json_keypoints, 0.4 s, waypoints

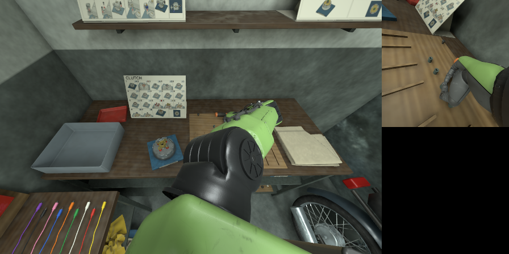R 71 -691 22, 5 13 -99, 92 -40 0, 1, tips 18 33 106, 19 56 108, 6 44 67, -10 40 58. Base. Head -66 52. Camera 81 -69 729, 25 -56 -79, -91 -41 0
{"arm": {"points": [65.1, -706.4, 141.1, 61.6, -687.1, 22.2, 81.2, -695.6, 22.2], "thumb": [17.8, 33.4, 106.2], "index": [18.9, 55.8, 108.5], "middle": [6.5, 43.7, 66.5], "ring": [-9.8, 40.3, 58.4]}, "base": [0.0, 0.0, 0.000], "head": [-1.153, 0.909]}

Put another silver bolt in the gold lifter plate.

{"arm": {"points": [65.4, -706.3, 159.9, 62.6, -687.3, 41.0, 80.9, -695.2, 41.0], "thumb": [18.2, 34.9, 104.1], "index": [19.9, 50.2, 105.0], "middle": [6.5, 44.2, 63.8], "ring": [-9.8, 41.7, 56.2]}}
